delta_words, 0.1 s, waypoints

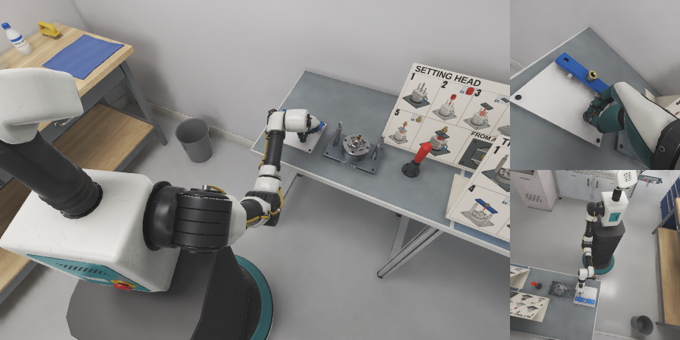R 121 892 742, 0 100 0, 48 0 88, 0, tips 16 39 124, 23 53 125, 6 55 126, -10 40 60, -21 39 54. Base. Camera 928, -6 83 55, 100 8 0

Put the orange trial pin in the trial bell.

R up 8 away 1 tipaway 0 close 1t499507498i499497499m500495498r500500499l500501498 B500500500
